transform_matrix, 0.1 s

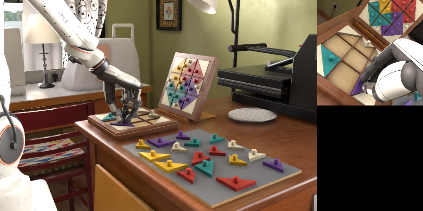R 469 363 56, 4 0 -100, 98 18 4, 0, tips 21 57 176, 34 74 178, 8 81 177, -14 61 79, -31 59 72. Camera 89 -664 371, 44 87 -24, 89 -45 0
matrix: -0.179 0.983 0.039 0.469 0.984 0.179 0.000 0.363 -0.007 0.039 -0.999 0.056; gripper: 0.000; thumb: 0.021 0.057 0.176; index: 0.034 0.074 0.178; middle: 0.008 0.081 0.177; ring: -0.014 0.061 0.079; little: -0.031 0.059 0.072

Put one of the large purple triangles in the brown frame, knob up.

matrix: -0.179 0.983 0.039 0.470 0.984 0.179 0.000 0.361 -0.007 0.038 -0.999 0.055; thumb: 0.021 0.061 0.175; index: 0.033 0.072 0.177; middle: 0.008 0.078 0.176; ring: -0.014 0.062 0.079; little: -0.030 0.059 0.072
